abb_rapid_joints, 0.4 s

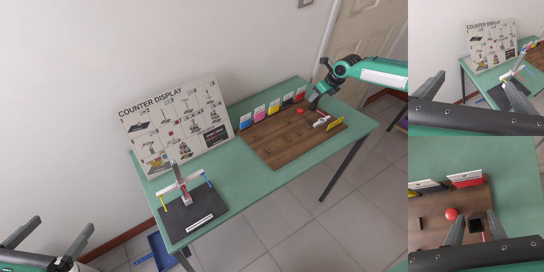R joints 89 62 -102 68 94 -56 2, 722 -567 860, 38 3 -92, 8 -100 0, 40. L joints 7 46 38 132 -97 83 -12, 480 408 1101, 79 -46 -40, -53 -84 -9, 110. Torso joints 576. Base. Camera 196 164 1515, 64 -21 -74, -42 -90 -11
T_ROB_R: MoveAbsJ [89.4,61.6,-102.1,68.3,93.6,-55.6,1.8], vmax, fine, tool0;
T_ROB_R: g_MoveTo 40.2;
T_ROB_L: MoveAbsJ [6.9,46.5,37.8,131.5,-97.0,82.9,-12.0], vmax, fine, tool0;
T_ROB_L: g_MoveTo 110.0;
Set_torso [575.7];
Set_base [0.0,0.0,0.0];

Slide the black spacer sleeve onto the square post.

T_ROB_R: MoveAbsJ [89.4,61.6,-102.0,68.2,93.7,-55.7,1.8], vmax, fine, tool0;
T_ROB_R: g_MoveTo 0.2;
Set_base [-0.2,0.0,0.0];
